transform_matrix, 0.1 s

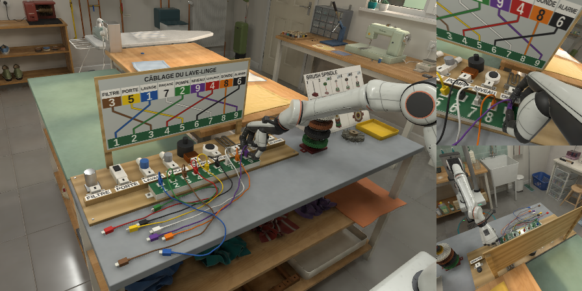R 804 89 43, 6 32 -94, 99 -14 1, 1, tips 21 50 154, 26 81 157, 9 64 89, -14 62 79, -31 59 72. Base. Camera -19 811 727, 70 -50 -51, -55 -83 6
matrix: 0.132 0.990 0.059 0.804 0.936 -0.143 0.322 0.089 0.327 0.013 -0.945 0.043; gripper: 0.001; thumb: 0.021 0.050 0.154; index: 0.026 0.081 0.157; middle: 0.009 0.064 0.089; ring: -0.014 0.062 0.079; little: -0.031 0.059 0.072
base: 0.000 0.000 0.000

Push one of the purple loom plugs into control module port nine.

matrix: 0.134 0.990 0.055 0.802 0.932 -0.144 0.333 0.089 0.338 0.006 -0.941 0.034; gripper: 0.000; thumb: 0.026 0.073 0.142; index: 0.031 0.058 0.142; ring: -0.015 0.062 0.079
